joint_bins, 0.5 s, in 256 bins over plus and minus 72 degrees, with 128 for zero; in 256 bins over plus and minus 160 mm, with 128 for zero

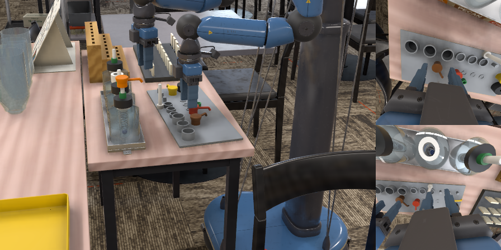R joints -25 12 91 0 -103 6, 469 -33 155, 0 0 -100, 33 -94 0, 31. L joints -15 -10 104 0 -94 23, 362 139 90, 0 0 -100, 13 -99 0, 54. Torso joints 828. Base. Camera 664 1560 697, -19 -88 -43, -98 20 1

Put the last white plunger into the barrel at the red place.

118 122 126 128 136 137 84 125 123 129 128 132 136 146 128 128 128 128
